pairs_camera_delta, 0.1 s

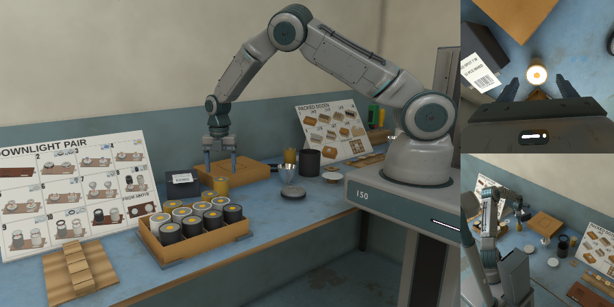R -33 55 1115, 3 96 26, 99 1 -16, 78. Base. Camera 469, -3 -96 -27

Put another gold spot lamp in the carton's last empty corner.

position x=-1 y=+20 z=+5 | base forward=+0 left=+0 turn_left=+0.0
